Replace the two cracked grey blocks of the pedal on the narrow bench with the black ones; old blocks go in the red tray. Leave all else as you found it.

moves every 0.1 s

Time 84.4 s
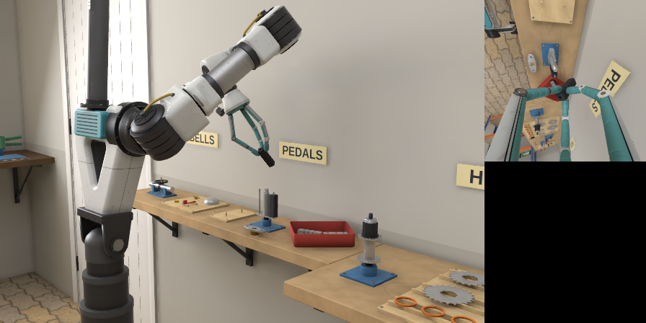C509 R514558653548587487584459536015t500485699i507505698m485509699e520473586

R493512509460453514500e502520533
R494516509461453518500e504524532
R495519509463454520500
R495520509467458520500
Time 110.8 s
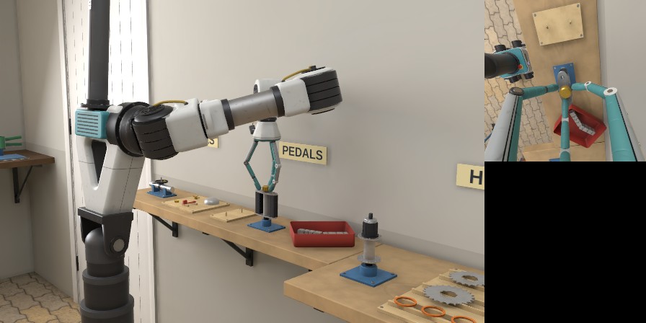C509 R518586650500600500599500514032t500478700i520511700m481511699e543509565

R499499500500425500500e502508498
R499499500500425500500
R499498500500425500500
R498498500500429500500
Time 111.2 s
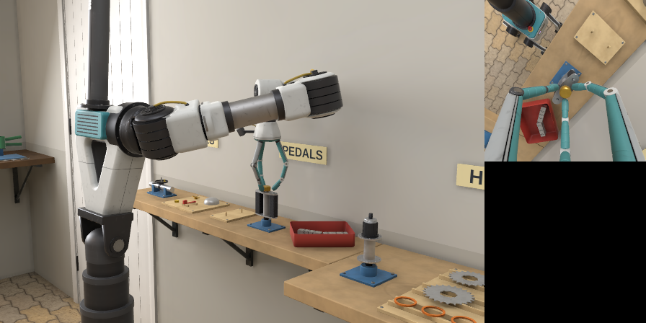C509 R518586650500600500565500576032t500478700i520511700m481511699e544511565

R498498500500448500500
hold
hold
Rt500503500i497499500m502499500
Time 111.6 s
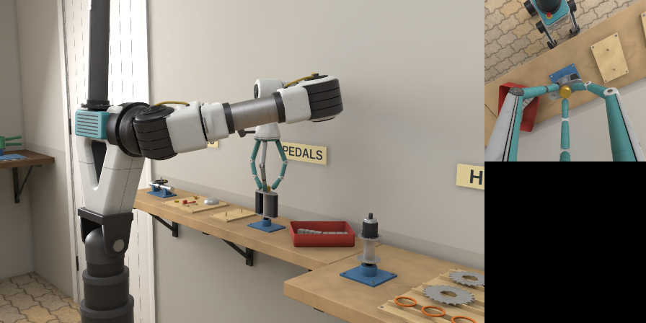C509 R518585650500600500525500597031t500478700i520511700m481511699e544513565

Rt500505500i495498500m504498500
Rt500505500m504498500
Rt500503499i497498499m503498499
Rt500506498i492495497m508495497
Rt500510496i487492495m513493495
Rt500510497i486492495m513493495
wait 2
